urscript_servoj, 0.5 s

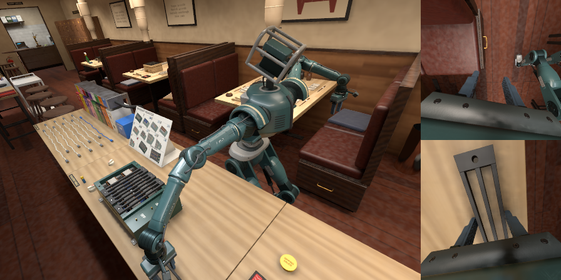R joints 68 96 -123 38 -41 62 -72, 101 -803 12, 0 0 -100, -1 -100 0, 61. L joints 50 123 -65 117 104 -72 -18, 222 536 158, -1 1 -100, -26 -97 0, 52. Torso joints 356. Base. Camera 536 -908 814, -62 57 -54, 72 69 -9
servoj([1.1941, 1.6773, -2.1482, 0.6556, -0.7188, 1.0861, -1.2505]) # right
rq_move(115) # right
servoj([0.8772, 2.1422, -1.1430, 2.0450, 1.8091, -1.2615, -0.3154]) # left
rq_move(134) # left
set_torso([0.356])
set_base([0.000, 0.000, 0.0000])

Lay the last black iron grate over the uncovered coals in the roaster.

servoj([1.1825, 1.7340, -2.0166, 0.7184, -0.8530, 1.1152, -1.1922]) # right
rq_move(142) # right
servoj([0.8777, 2.1419, -1.1470, 2.0416, 1.8098, -1.2591, -0.3198]) # left
set_base([0.000, 0.000, -0.0001])
